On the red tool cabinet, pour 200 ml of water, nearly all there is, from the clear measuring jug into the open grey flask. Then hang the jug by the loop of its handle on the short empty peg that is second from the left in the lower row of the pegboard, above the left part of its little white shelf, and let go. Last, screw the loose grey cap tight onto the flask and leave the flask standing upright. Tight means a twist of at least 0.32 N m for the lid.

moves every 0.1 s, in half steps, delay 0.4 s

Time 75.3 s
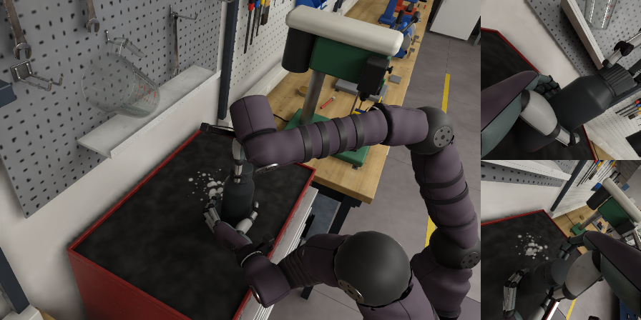C540 R516647420500600499514501599061t515503640i524580641m506580641r491532568l478532560e607596404 L517678420513501599599500487089t515511640i521406641m504406641r488405635l472403621e558601323

R536422483t501500500i500501500m500501500 L495496435t500503500i500498500m500498500r500497500
R546418478t500496500i500505500m500504500 L489492419t500505499i500493500m500493500r500493500
R552418474t500499500i500501500m500501500 L484486406t500502500i500498500m500498500r500498500l500499500
R550428478t500497500i500503500m500503500 L478480400t500505498i500494499m500494499r500494500l500496498
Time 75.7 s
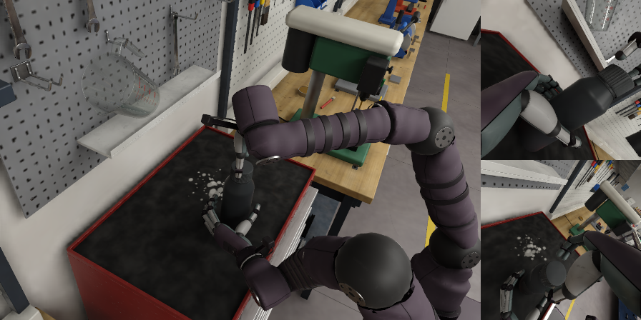C540 R516641419500600499514501599070t515499640i524584641m507584641r491532570l478532562e607595404 L517678417513501599599500487100t515516640i521401641m504401641r488401636l472397621e558601322

R540446483 L476476398t500502500i500498500m500498500r500498500l500497499
R527466490 L477476410t500504499i500496500m500496500r500496500l500496498
L484480430i500498500l500498499
L490486455l500498499
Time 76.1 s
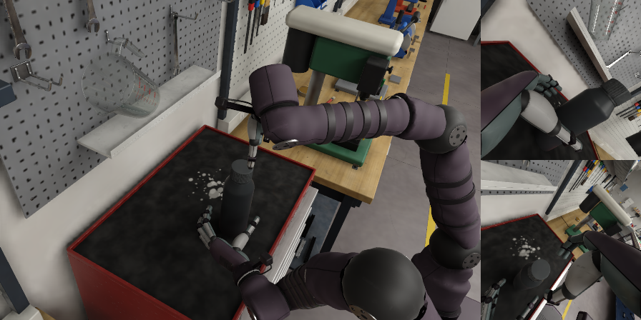C540 R523628416499600499514501599077t515496640i524588641m507588641r491532570l478532563e612593402 L515677405513501599599500487110t515520639i521395641m504395641r488394636l472394621e558599314

hold
hold
hold
hold
